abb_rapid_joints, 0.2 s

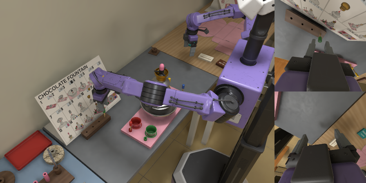R joints 141 76 39 124 -50 -100 32, 410 -320 171, 0 0 -100, 66 -75 0, 94. L joints 114 32 39 64 -29 -79 47, 631 313 126, 3 -4 -100, 16 -99 4, 33. Torso joints 742. Base. Camera 31 993 1116, 36 -61 -71, -87 -50 0
T_ROB_R: MoveAbsJ [140.9,75.8,39.4,123.8,-50.2,-100.4,31.9], vmax, fine, tool0;
T_ROB_R: g_MoveTo 93.6;
T_ROB_L: MoveAbsJ [113.9,31.8,39.0,64.0,-28.9,-78.5,46.6], vmax, fine, tool0;
T_ROB_L: g_MoveTo 33.1;
Set_torso [742.4];
Set_base [0.0,0.0,0.0];

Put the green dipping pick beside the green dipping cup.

T_ROB_R: g_MoveTo 94.0;
T_ROB_L: MoveAbsJ [113.8,31.7,39.0,63.7,-28.8,-78.6,46.4], vmax, fine, tool0;
